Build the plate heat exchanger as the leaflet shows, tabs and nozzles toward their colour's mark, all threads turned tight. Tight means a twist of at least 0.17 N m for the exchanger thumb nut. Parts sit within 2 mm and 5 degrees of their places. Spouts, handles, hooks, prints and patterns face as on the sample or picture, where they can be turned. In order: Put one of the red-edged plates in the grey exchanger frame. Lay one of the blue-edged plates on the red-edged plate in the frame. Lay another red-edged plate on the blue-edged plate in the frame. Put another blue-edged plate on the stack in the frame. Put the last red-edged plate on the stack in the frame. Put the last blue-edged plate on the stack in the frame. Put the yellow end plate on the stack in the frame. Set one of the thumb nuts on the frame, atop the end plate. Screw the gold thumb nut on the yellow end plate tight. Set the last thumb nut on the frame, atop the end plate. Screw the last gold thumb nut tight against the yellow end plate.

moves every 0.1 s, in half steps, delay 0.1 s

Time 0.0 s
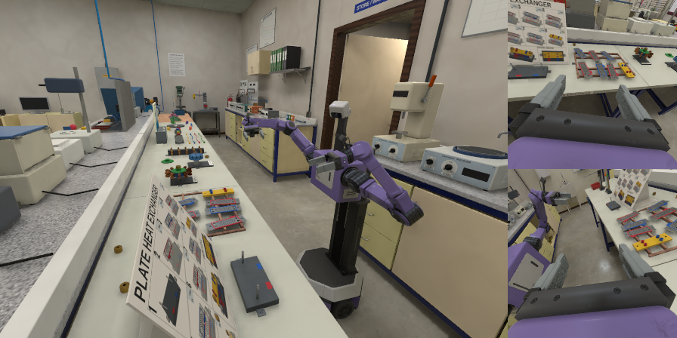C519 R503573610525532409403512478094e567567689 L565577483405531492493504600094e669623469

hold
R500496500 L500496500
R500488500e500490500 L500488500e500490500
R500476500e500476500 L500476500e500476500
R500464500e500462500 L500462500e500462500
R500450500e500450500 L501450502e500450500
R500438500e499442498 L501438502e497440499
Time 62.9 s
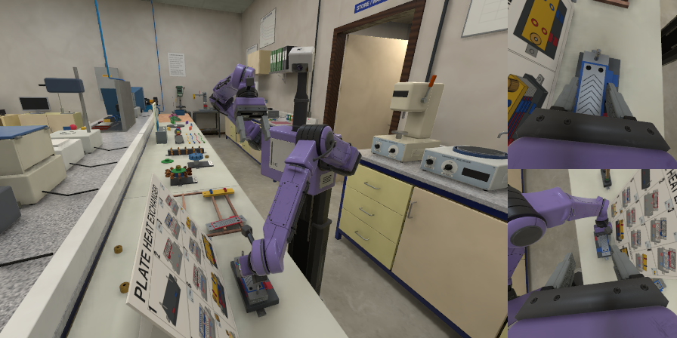C519 R502536420520581444406500467067e462511527 L498633392477576561594501533051e544533409

hold
hold
hold
L501498502
L501486502
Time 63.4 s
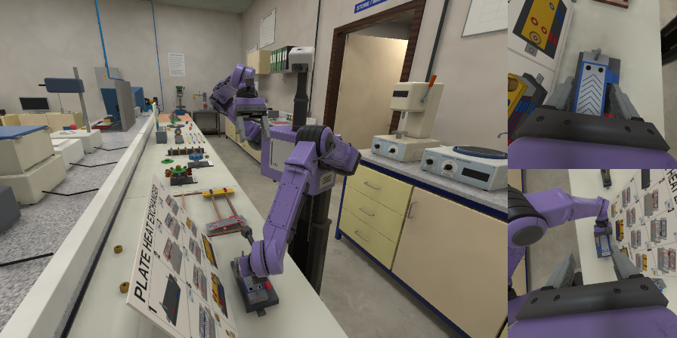C519 R502536420520581444406500467067e462511527 L498633392478575562594500533067e544534409

L501470502
L500450500
L498436501498498501500
L498436501e505458524
L499446503e502466523
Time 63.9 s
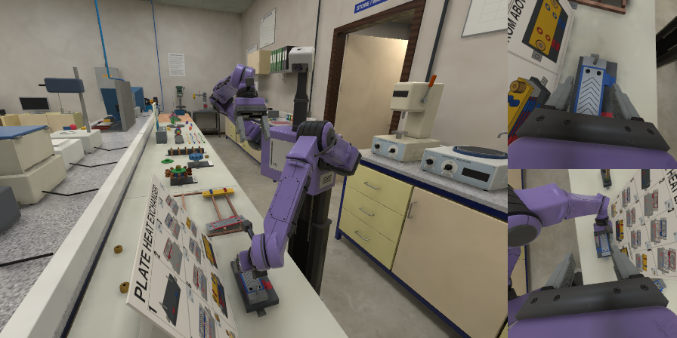C519 R502536420520581444406500467067e462511527 L498626392477576561594501534067e545528412

L499466503
hold
hold
hold
hold
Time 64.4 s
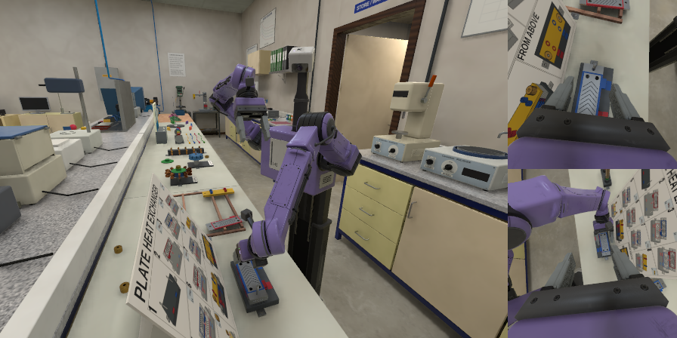C519 R502536420520581444406500467067e462511527 L498620392477576561594501534067e545525414

hold
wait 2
L500500500500498500500
L494500507504494500500
L485498518511488500500
L470496535521478499500
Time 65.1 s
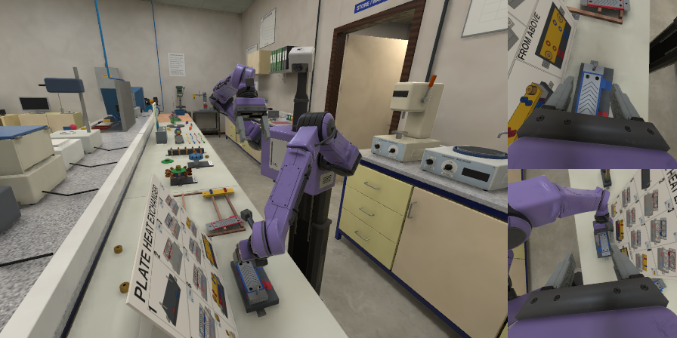C519 R502536420520581444406500467067e462511527 L497620393475575562593501536067e545525414

L455492551533466496500e504506492
L439484565547454495500e506510487
L426474576561444492500e509512484
L414462585575436489500e508514482
L405448589590430484500e509516479
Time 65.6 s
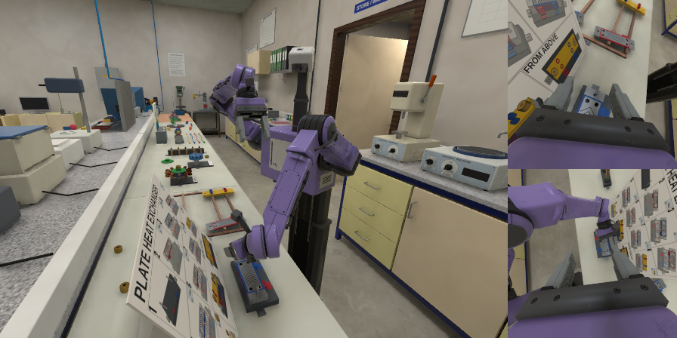C519 R502536420520581444406500467067e462511527 L486617405458556572579483559067e546527412

L398432587608426479500e511518477
L392416578624426473500e513520476
L394402565642428469500e514522474
L397390544658432465500e517522472
L405384525674440463500e519524472
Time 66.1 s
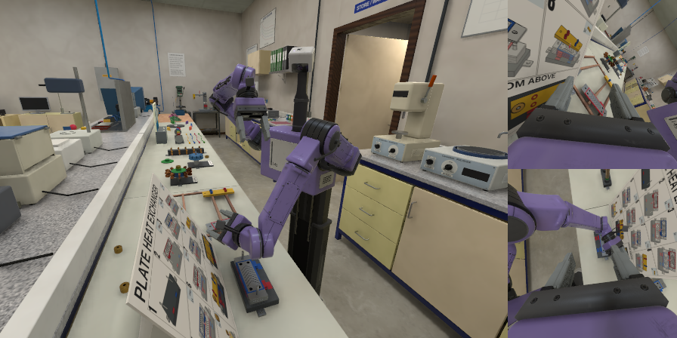C519 R502536420520581444406500467067e462511527 L466602419428507569541424550067e548531408

L415382500689448464500e521524471
L428388478701458468500e521526471
L445402456712468473500e523528470
L461420440720478483500e526526471
L478446429726484493500e526528471
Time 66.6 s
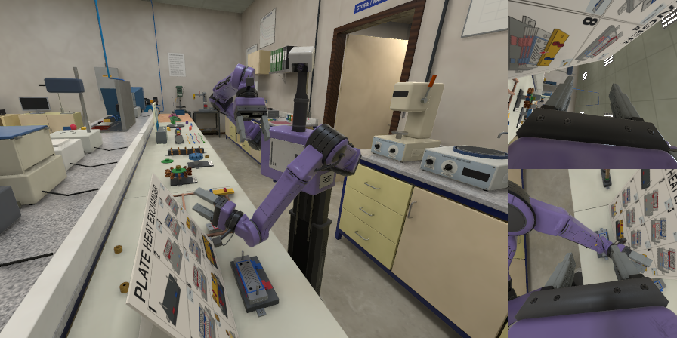C519 R502536420520581444406500467067e462511527 L452582416410462520520421442067e552535402

L494470427728488505500e526526473
L511496432726490517500e528526473
L524518444721488527500e529526474
L535538462716486535500e530524476
L544552481707480541500e530524478
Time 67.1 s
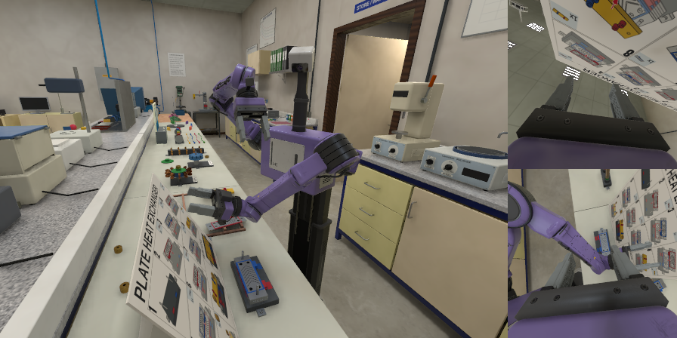C519 R502536420520581444406500467067e462511527 L453580404414474456526551418067e557540397

L554562501698474544500e532524477
L561564520685466545500e531520480
L566564540673460542500e528518483
L567560554659456537500e530516483
L569554564645454534500e529516485
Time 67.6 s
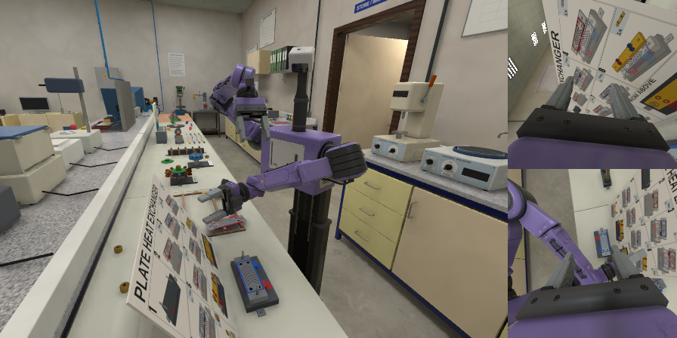C519 R502536420520581444406500467067e462511527 L463590406426518435510598516067e562544394

L569546571630452529500e527514486
L568538573617452523500e526512488
L565530572602454518500e524510489
L561522567588458512500e523510492
L554518561573462507500e517506494
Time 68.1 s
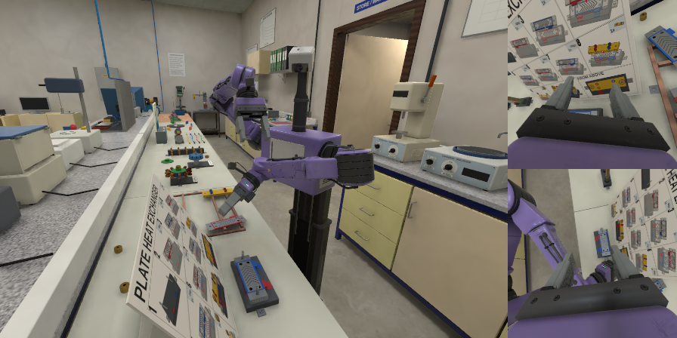C519 R502536420520581444406500467067e462511527 L477599421439559447477550583067e568547391

L547512551559468504500e515508494
L539508541546474502500e511506496
L528506530532480501500e508502497
L518504519522488501500
hold
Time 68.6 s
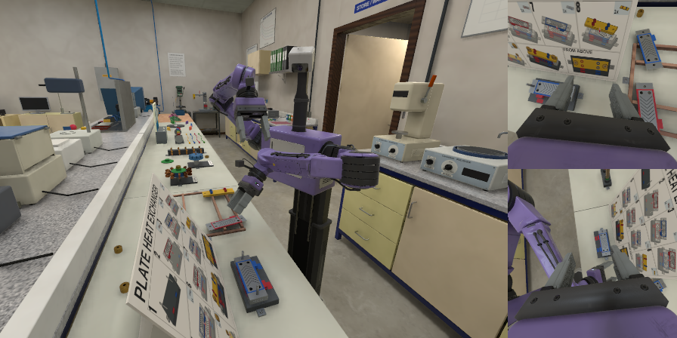C519 R502536420520581444406500467067e462511527 L484601428446573458461522589067e570548390

L503500503
hold
hold
L495512510506498498500
L489528523514498497500
L480550544526496495500
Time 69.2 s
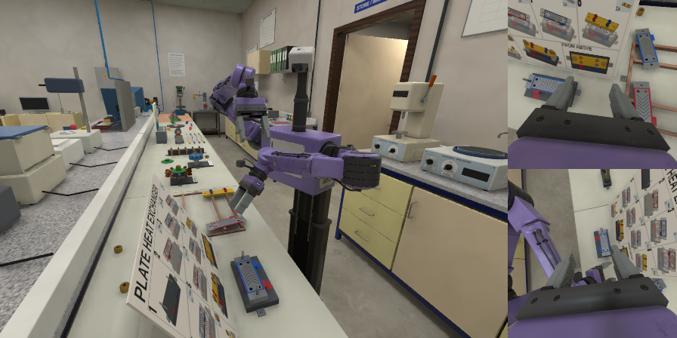C519 R502536420520581444406500467067e462511527 L484601429446574460460519589067e569549390

L474568563533496492500
L471578588536496493500
L469580607531496497500
L463576620518494504500
L454570624508492510500
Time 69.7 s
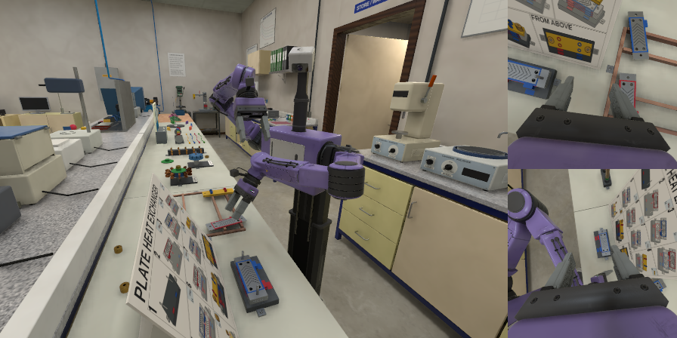C519 R502536420520581444406500467067e462511527 L479614443450583474457503590067e557558394

L447564617500490511500
L446558607497492510500
L458556577
L476552545
L492538518
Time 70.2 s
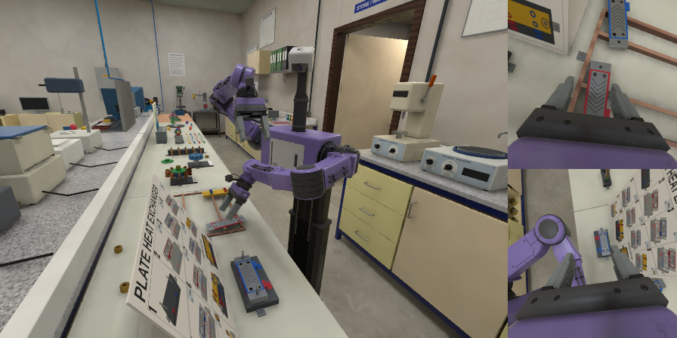C519 R502536420520581444406500467067e462511527 L470626463448580472453500588067e537564407

hold
L500508500
hold
hold
hold
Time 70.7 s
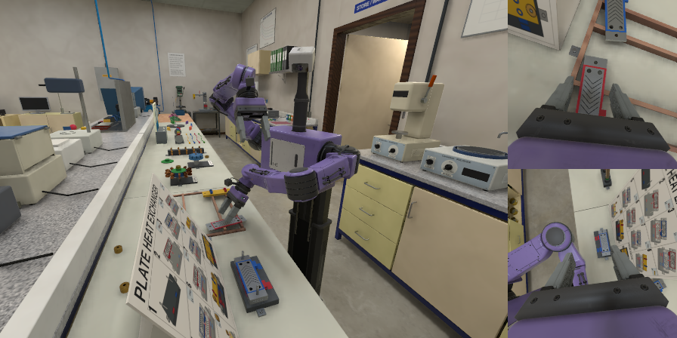C519 R502536420520581444406500467067e462511527 L470630464447580472453500588067e537566408

L498514501500498500500
L497526503
L497538503
L497538503
L501530502
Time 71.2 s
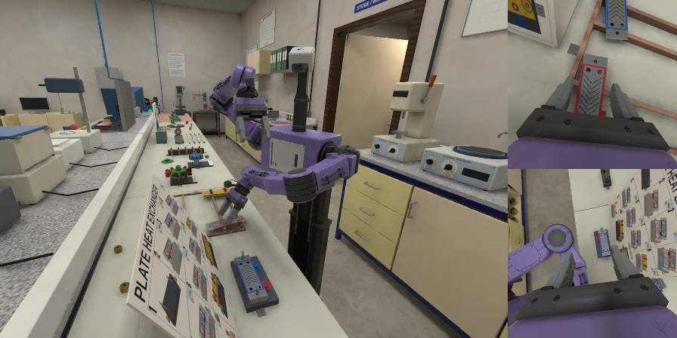C519 R502536420520581444406500467067e462511527 L469634465447580471452500588067e536569409

hold
hold
hold
hold
L500502500500500500460
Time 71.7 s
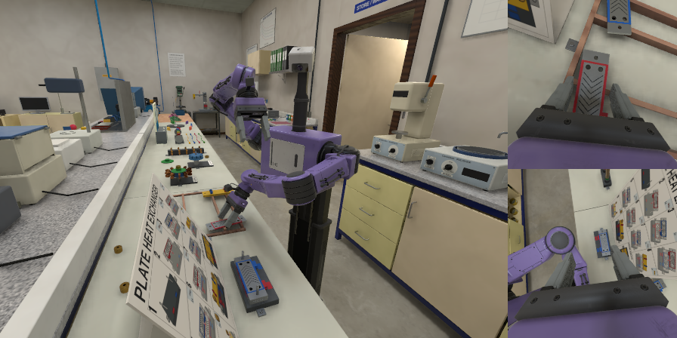C519 R502536420520581444406500467067e462511527 L469636465447580471452500588067e536570409

L500502500500500500460
L500500500500500500460
L500500500500500500490
L500496500500500500490
L499480498500500500490
L499458498
L503424490500506500500
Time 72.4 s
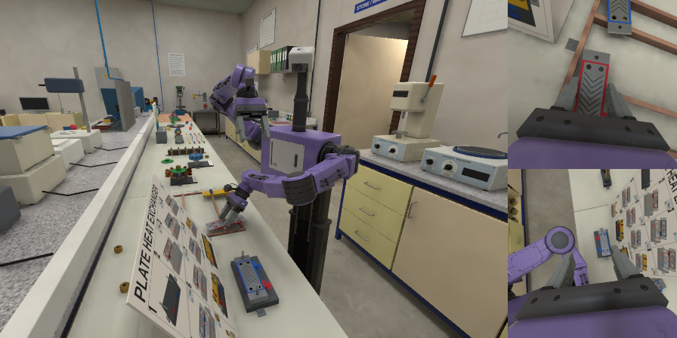C519 R502536420520581444406500467067e462511527 L469635465447580471452500588051e536569409

L508400480500514500500
L513404461500528500500
L520426444500538500500e593476427
L524456432500546500500e612498422
L525478425498550501500
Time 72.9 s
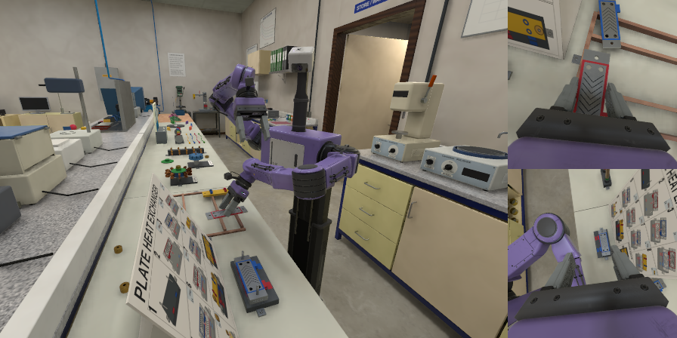C519 R502536420520581444406500467067e462511527 L471620459444580479465500594051e548562399

L527490422498552501500
L529496423500552500500
L530498425500554500500
L530500425500554500500
L529500423500554500500
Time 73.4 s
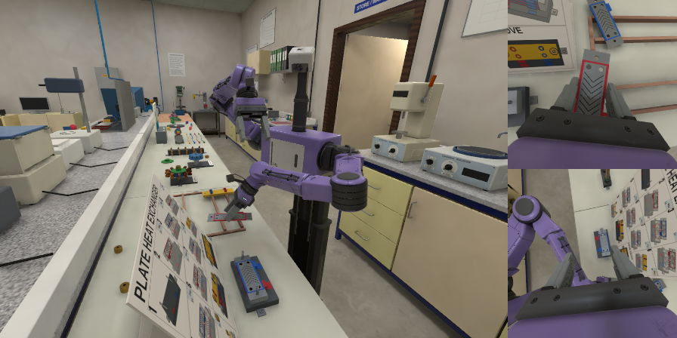C519 R502536420520581444406500467067e462511527 L476618445440580499498500600051e573564388

L528500421500552500500
L529498423500552500500
L529498423501552502500
L531498422501552502500
L531498422501554502500
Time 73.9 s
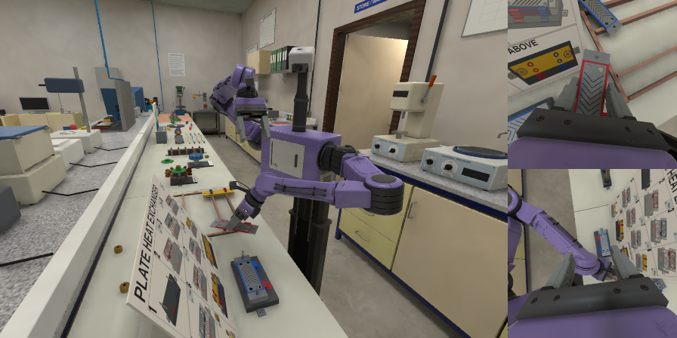C519 R502536420520581444406500467067e462511527 L482618430444580519532500595051e591563387

L533498422500554500500
L534498424500554500500
L534498424500554500500
L534498424501554502500
L534498424501554502500
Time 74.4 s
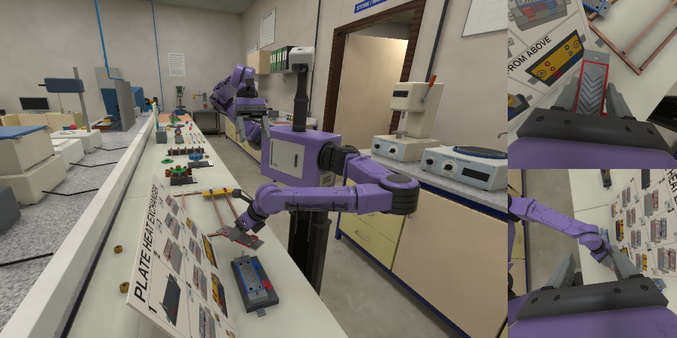C519 R502536420520581444406500467067e462511527 L487618416452580536560500580051e596563387

L535498423500554500500
L535498423500554500500
L535498423500554500500
L532502426500552500500
L528508432500546500500
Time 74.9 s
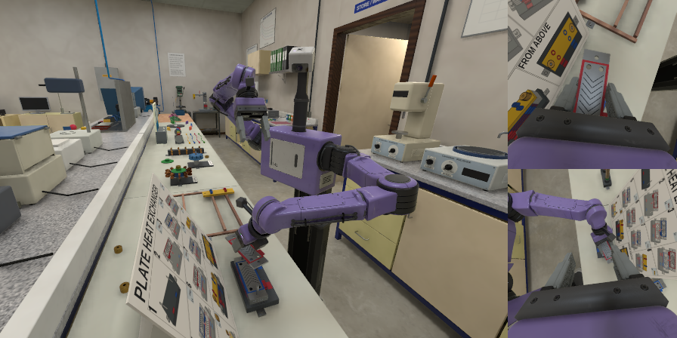C519 R502536420520581444406500467067e462511527 L494618402467580550583500555051e594563387

L522520449500534500500
L514532469500522500500
L508530486
L504520494
hold
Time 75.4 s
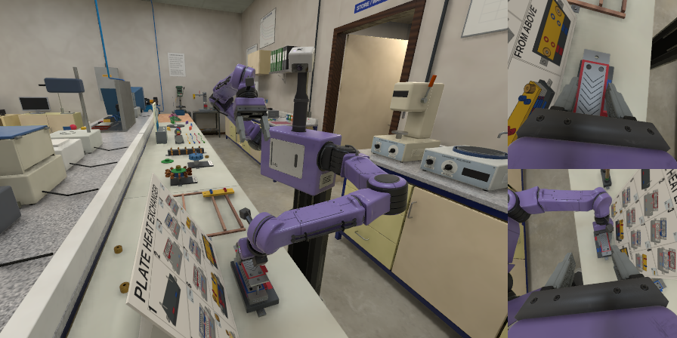C519 R502536420520581444406500467067e462511527 L498622392479580557594500535051e588563387

L500502500498500501500
hold
hold
hold
L500502500500502500500
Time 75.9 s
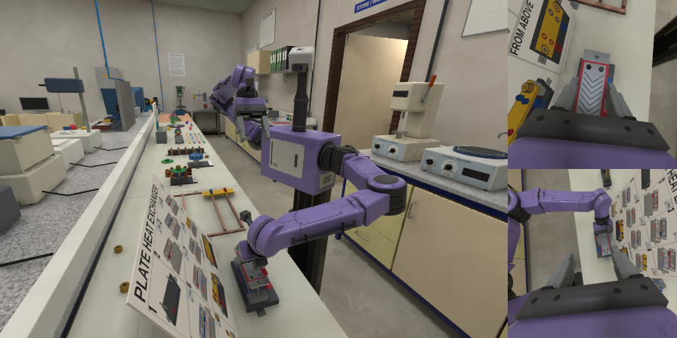C519 R502536420520581444406500467067e462511527 L498623392479580556594500535051e588563387

L500506500
L500512500
L500518500
L500522500
L500524500
L500520500
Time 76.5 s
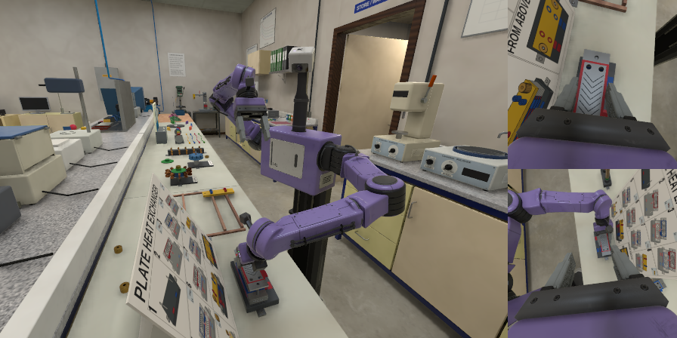C519 R502536420520581444406500467067e462511527 L498626392480580556594500534051e587564387

L500516500
L500514500
L501512502
hold
hold
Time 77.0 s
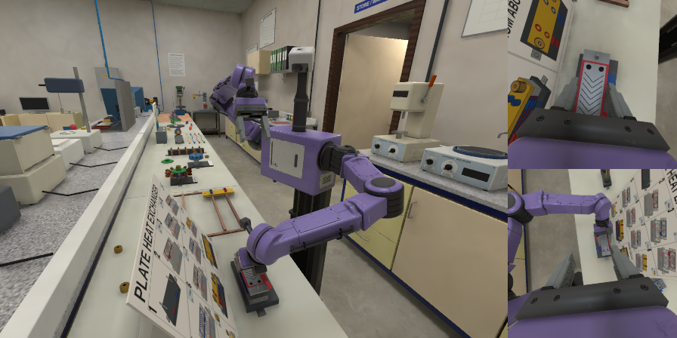C519 R502536420520581444406500467067e462511527 L498629392480580556594500534051e587565387

hold
L502498499503500501500
L502494499503500503500e502508499
L502498499e502510499
L500504500
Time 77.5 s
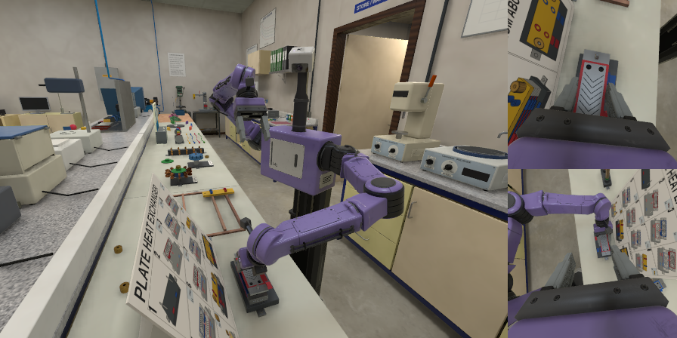C519 R502536420520581444406500467067e462511527 L498628392479580556594501534051e587565387

hold
hold
hold
hold
L500498500
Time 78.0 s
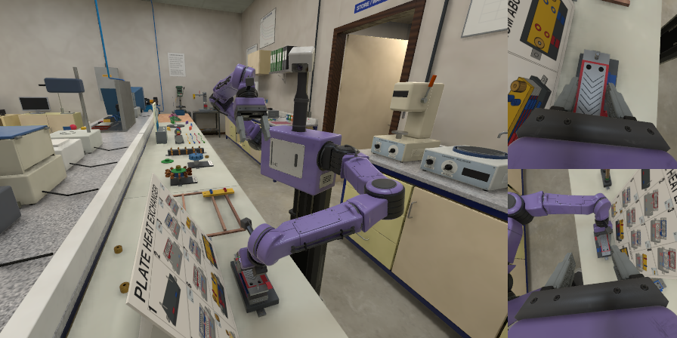C519 R502536420520581444406500467067e462511527 L498629392479580556594501534051e588566387

L500492500
hold
L500496500
hold
L501502502
hold
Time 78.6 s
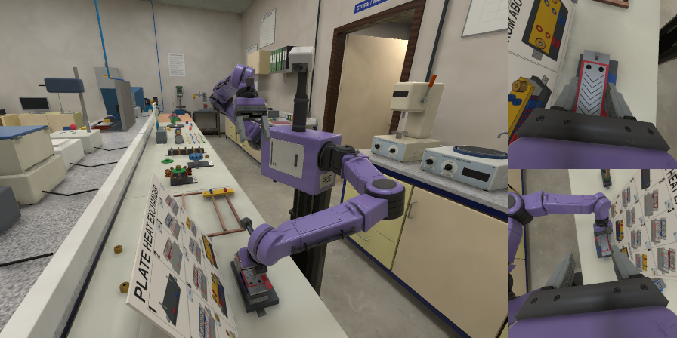C519 R502536420520581444406500467067e462511527 L498628392479579557594501534051e588566387

L501502502
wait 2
L500500500
L500500500502500499500
hold
L500502500
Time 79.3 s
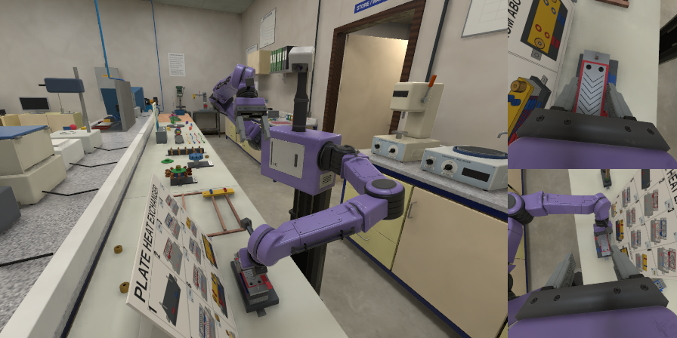C519 R502536420520581444406500467067e462511527 L498628392479579557594501534051e587566387

hold
L500504500
hold
L500504500
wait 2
L500496500503500501500
L500492500
hold
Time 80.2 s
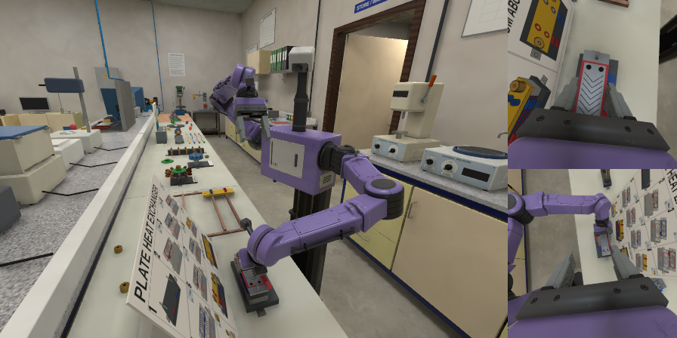C519 R502536420520581444406500467067e462511527 L498629392479580557594501534051e587566387

L500496500503500501500
L500500500
L501502502
hold
hold
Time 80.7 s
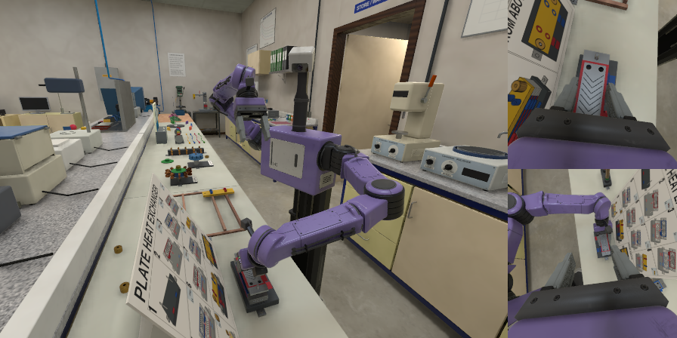C519 R502536420520581444406500467067e462511527 L498628392478578558594501534051e587567387

hold
L498500501
hold
L499502498
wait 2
L502502499
L501504502
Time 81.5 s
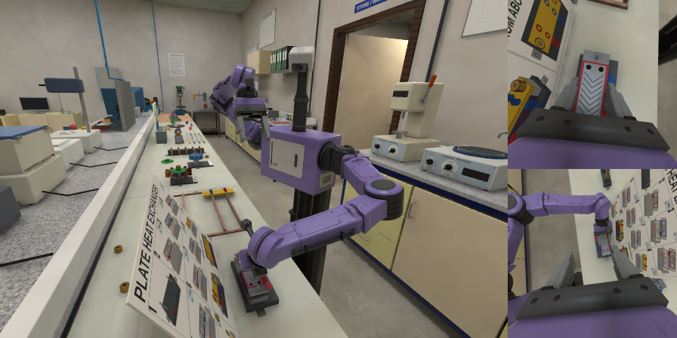C519 R502536420520581444406500467067e462511527 L498629392478578558594501534051e587567387

hold
hold
hold
hold
L500504500
L500510500
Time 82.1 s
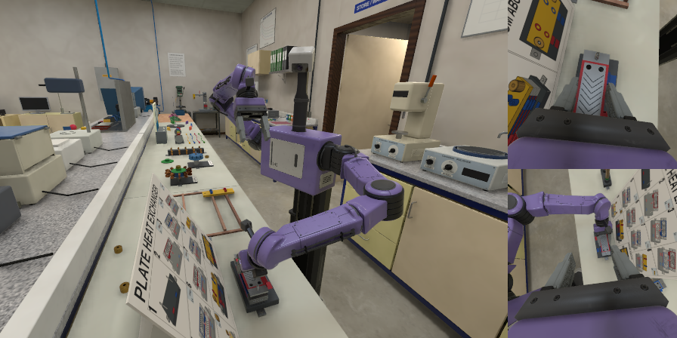C519 R502536420520581444406500467067e462511527 L498629392478578558594501534051e587567387

L500516500
L501516502
hold
hold
hold
